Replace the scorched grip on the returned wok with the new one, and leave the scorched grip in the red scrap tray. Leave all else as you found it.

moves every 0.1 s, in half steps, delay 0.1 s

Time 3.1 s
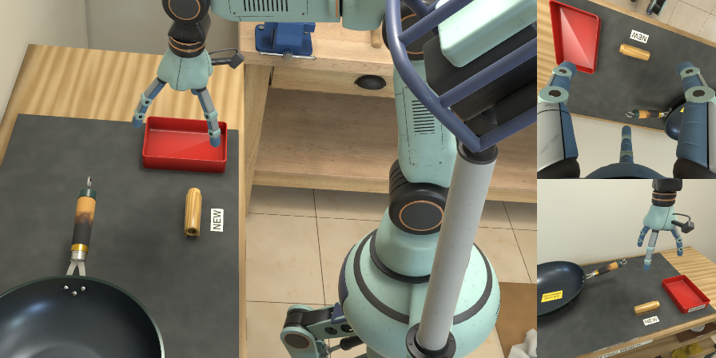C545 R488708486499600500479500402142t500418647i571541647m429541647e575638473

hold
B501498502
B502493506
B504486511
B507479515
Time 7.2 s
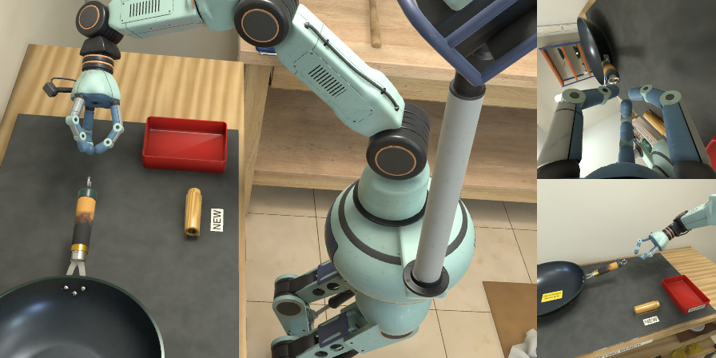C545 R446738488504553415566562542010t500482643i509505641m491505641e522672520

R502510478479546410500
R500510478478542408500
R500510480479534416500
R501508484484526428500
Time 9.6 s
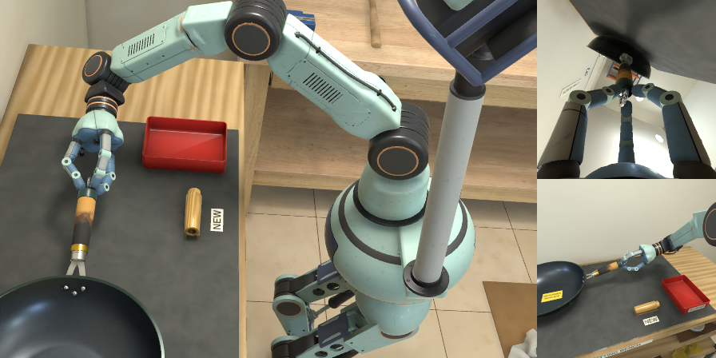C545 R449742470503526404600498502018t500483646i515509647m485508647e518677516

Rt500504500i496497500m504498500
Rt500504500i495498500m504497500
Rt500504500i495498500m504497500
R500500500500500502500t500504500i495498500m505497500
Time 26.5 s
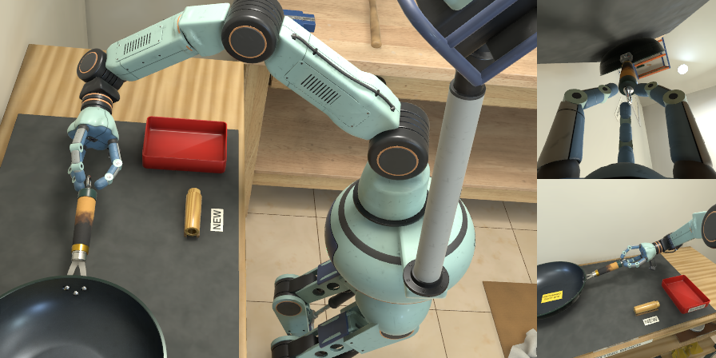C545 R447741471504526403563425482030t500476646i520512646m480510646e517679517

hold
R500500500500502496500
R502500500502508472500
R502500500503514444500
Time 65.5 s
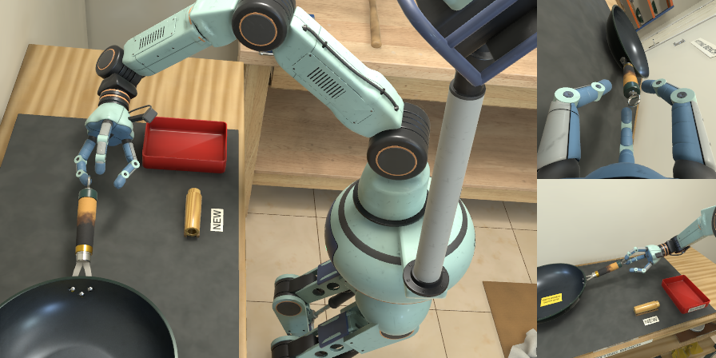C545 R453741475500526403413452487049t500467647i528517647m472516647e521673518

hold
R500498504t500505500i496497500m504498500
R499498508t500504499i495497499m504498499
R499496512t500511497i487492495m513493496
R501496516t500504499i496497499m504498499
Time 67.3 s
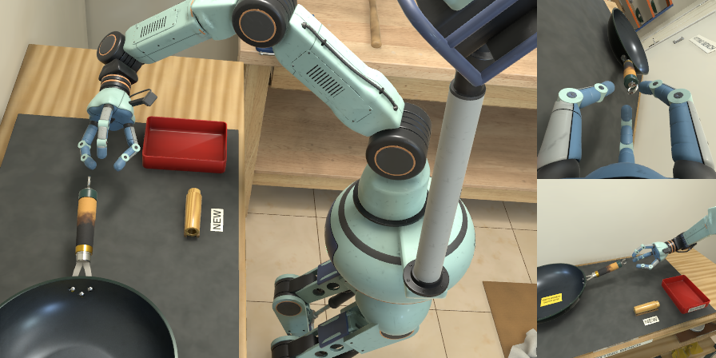C545 R452739483501526404411457487039t500472646i524514647m476514646e521674522

R487500493501516434500t500508497i490494496m509495496
R485500491501520416500t500498501i501501501m499501501
R485500491502524404500t500498501i502501501m498501501
R485502489502526398500t500497502
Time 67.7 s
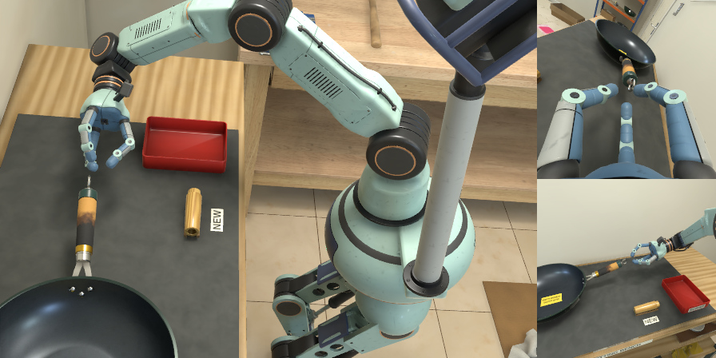C545 R450739482502526403400509500027t500477645i518511645m482511645e520676522

R489504487502526398500
R495504488503526396500
R499502488504526398500
R501502486504526398500
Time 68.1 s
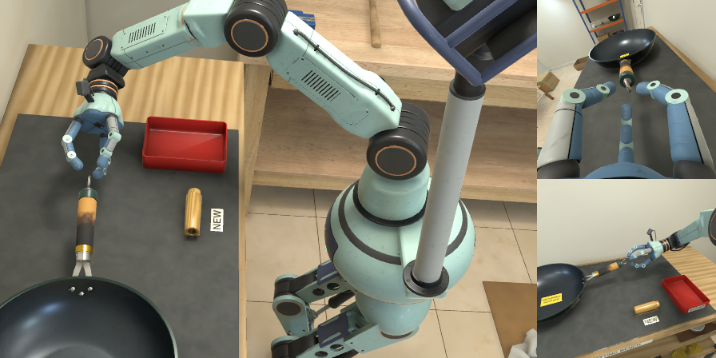C545 R448739479504526403436575518034t500475647i521513646m479512646e518678521

R501504484504526398500
R501504486504526398500
R501504486505526396500
R501504486507526396500
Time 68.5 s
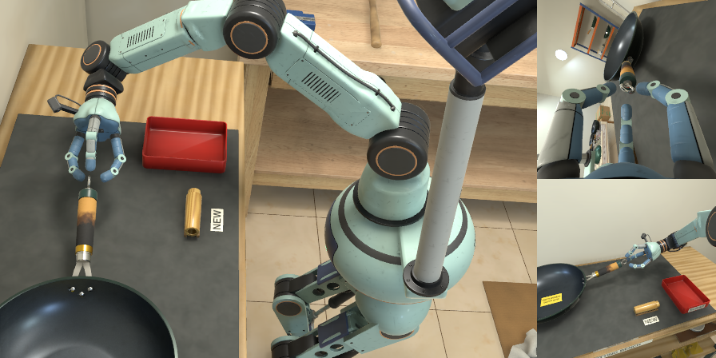C545 R448740476505526404511596526034t500475647i521513646m479512646e518679519

R501504486506524398500
R501504486506524400500
R501504486506526400500t500505500i496498500m503498500
R501502486507524410500
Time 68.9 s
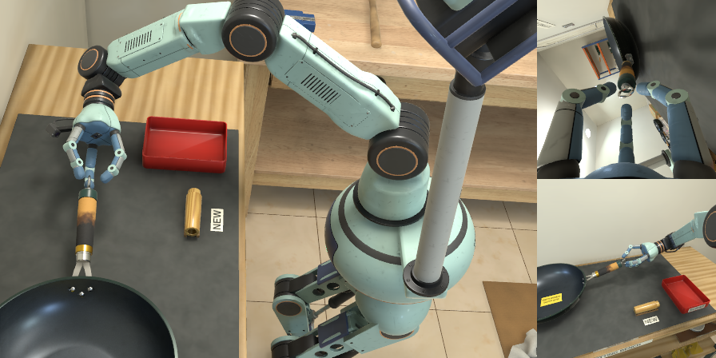C545 R448741473506526404577560521034t500475647i521513646m479512646e517679518

R501502488506518422500t500505500i496498500m504498500
R501502492505514444500t500505500i496497500m504498500
R498502496503510464500t500505500i496497500
R500500498501504482500t500505500i496497500m504498500
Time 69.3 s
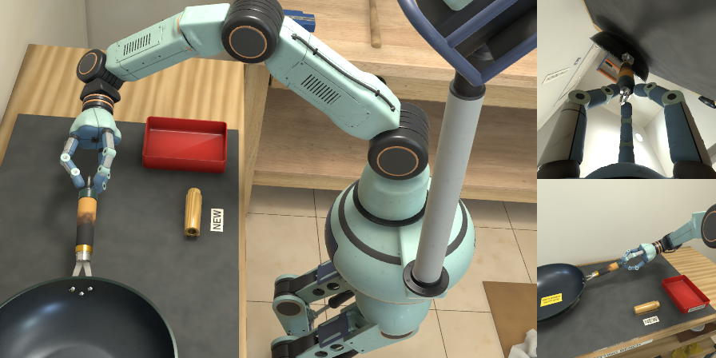C545 R448742470507526404599513511023t500481647i517510647m483510646e517679517

Rt500505500i496498500m504498500
Rt500505500i496498500m504498500
Rt500505500i496498500m504498500
Rt500505500i496497500m504498500
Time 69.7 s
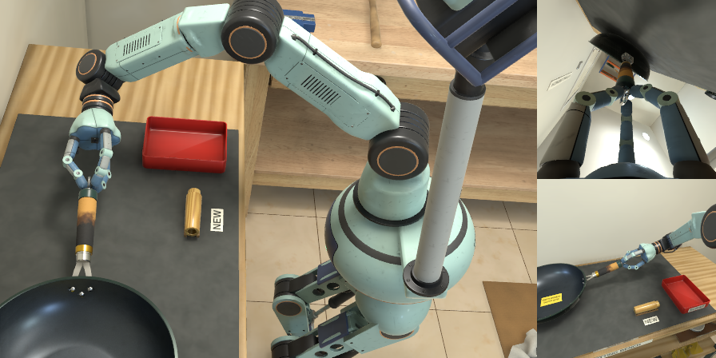C545 R449742470508526404599508510012t500487647i513507647m487508646e517679516

Rt500501500i495497500m504498500
R500500500500500502500i495497500m504497500
R500502500498494526500t500499499i500500499m504497500
R500502500496486554500i501500499m504497500
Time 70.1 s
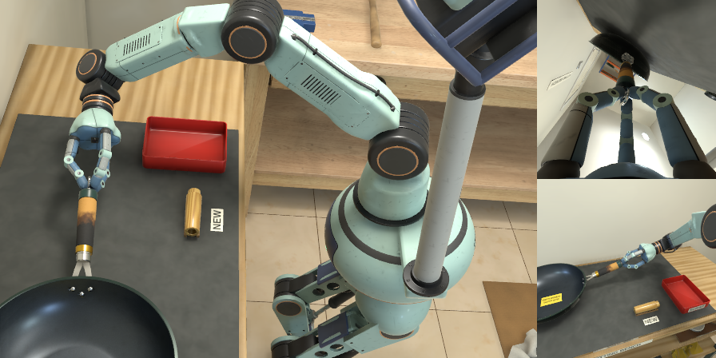C545 R449742470507526404599511511006t500488647i509506648m491506647e517679516

R498502502493478582500t500509496i490493494m508495495
R498502502492472602500t500517491i480487487m516491487
R498502500491470610500t500523486i473481479m522487480
R498500500491470614500t500518489i481482483m518492486
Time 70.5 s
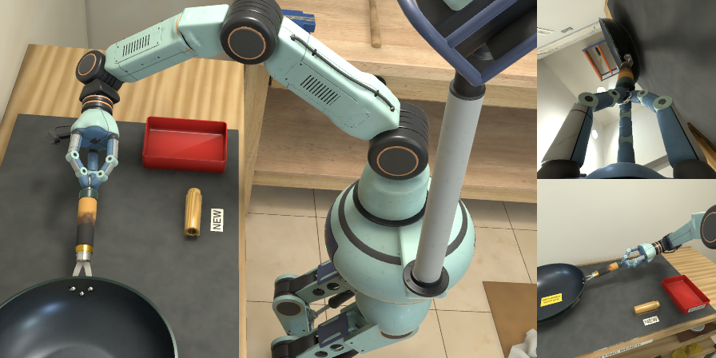C545 R448742471508526404569568524000t500493645i502509645m495500644e516680517

R498500500491470614500i485482485m520492486
R496500500491470614500t500518489i489483487m523492484
R496500498491470614500
R498498498491470610500i495482490m527494482
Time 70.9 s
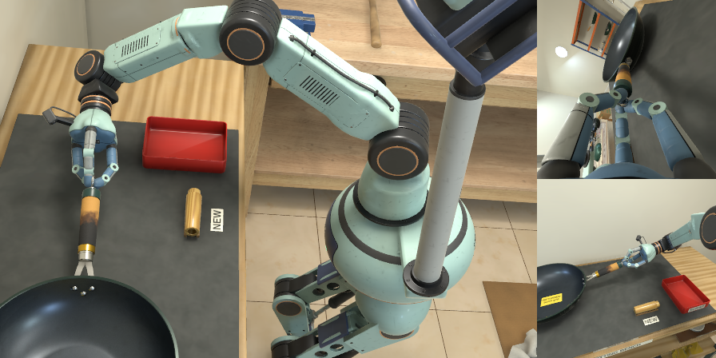C545 R447743471508526404489596525007t500494645i487508638m488496645e516681517

R498498498493478586500t500512493i500485495m526498485
R498498498495486560500t500502499m526499485
R498498498497490542500t500503499i500485495
R500498498497490538500t500505498i498483494m524502488
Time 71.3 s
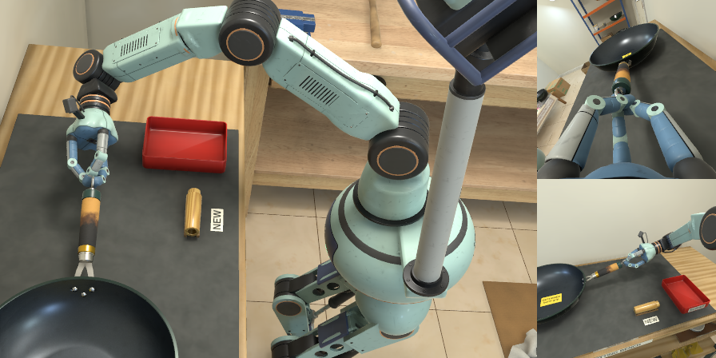C545 R447742471508526404435575515010t500507638i484506635m492487641e516681517

R500500496497490538500t500499503i506488503m518508496
R500500496497490540500t500492507i515493509m510513503
R500500494495484566500t500488508i519496511m505516505
R499500494492476594500i519496509
